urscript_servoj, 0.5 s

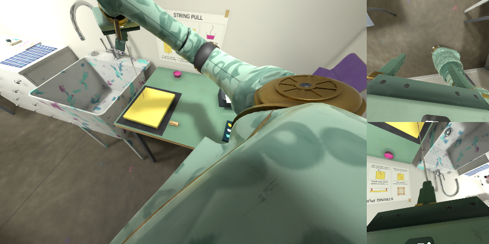R joints 77 36 -43 100 84 -138 -72, 610 -297 373, 65 -30 -70, 42 91 0, 0. L joints -2 124 -7 132 126 -67 55, 326 378 226, 0 0 -100, 0 -100 0, 110. Torso joints 358. Base. Head -49 55. Camera 106 -54 563, 38 -43 -82, -75 -66 0
servoj([1.3454, 0.6264, -0.7525, 1.7493, 1.4629, -2.4101, -1.2526]) # right
rq_move(255) # right
servoj([-0.0372, 2.1669, -0.1190, 2.2957, 2.1978, -1.1638, 0.9584]) # left
rq_move(0) # left
set_torso([0.358])
set_base([0.000, 0.000, 0.0000])
set_head([-0.8519, 0.9613])

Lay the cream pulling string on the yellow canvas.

servoj([1.3452, 0.6010, -0.7625, 1.7939, 1.4894, -2.3985, -1.2760]) # right
set_base([0.000, 0.000, -0.0001])
set_head([-0.8502, 0.9613])
